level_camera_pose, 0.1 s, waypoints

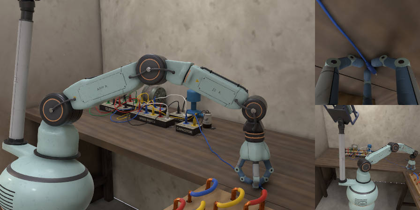R 308 560 1061, 4 99 -10, 76 -9 -64, 21, tips 0 -18 132, 16 9 133, -17 10 133. Base. Camera 560, 0 26 96, 100 1 0
R577640515504599490576491436021t500500500i500500500m500500500 B500500500

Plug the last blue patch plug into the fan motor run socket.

R577640515503599490577491436010t500504501i494496500m506496500
